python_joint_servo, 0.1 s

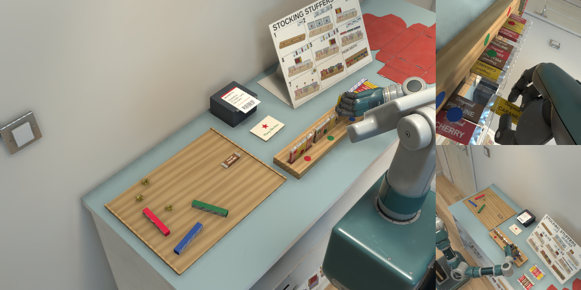R joints -5 40 47 83 104 -86 -149, 454 -509 105, 94 0 -34, 0 100 -2, 10, tips 18 29 107, 18 63 108, 7 45 65, -10 42 58, -21 41 53. Torso joints 718. Base. Camera -89 588 1149, 48 -49 -73, -72 -69 -2
arm.servo_j([-0.095, 0.700, 0.814, 1.450, 1.808, -1.500, -2.596])
arm.gripper.move(0.010)
arm.move_thumb(0.018, 0.029, 0.107)
arm.move_index(0.018, 0.063, 0.108)
arm.move_middle(0.007, 0.045, 0.065)
arm.move_ring(-0.010, 0.042, 0.058)
arm.move_little(-0.021, 0.041, 0.053)
torso.move(0.718)
base.move(0.000, 0.000, 0.000)

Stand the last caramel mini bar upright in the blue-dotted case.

arm.servo_j([-0.094, 0.716, 0.827, 1.479, 1.814, -1.504, -2.554])
arm.gripper.move(0.000)
arm.move_thumb(0.018, 0.032, 0.105)
arm.move_index(0.018, 0.059, 0.106)
arm.move_ring(-0.010, 0.042, 0.057)
